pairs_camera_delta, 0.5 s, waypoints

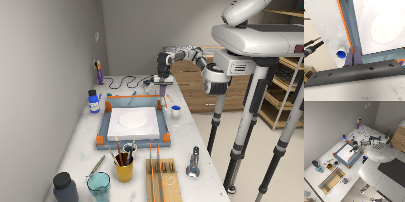R 65 -39 1206, -2 87 50, -100 2 -8, 3. Base. Camera 797, 1 -87 -50

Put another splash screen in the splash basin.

position x=+18 y=+33 z=+20 rotation rx=-0.1 ry=+0.2 rz=-0.3 grip=-3 | base forward=+0 left=+0 turn_left=+0.0
